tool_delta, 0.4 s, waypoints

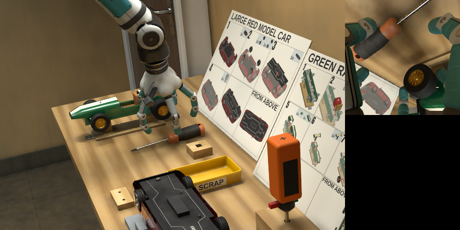R -75 569 1381, 7 97 23, -34 -20 92, 117, tips 0 -66 147, 62 -20 147, 38 55 147, -38 56 146, -62 -20 147. Base. Camera 628, -4 38 92, 99 11 0

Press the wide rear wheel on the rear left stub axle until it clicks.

R500485497500500500499t500500500i501500500m500499500r499497500l499500500 B500500499
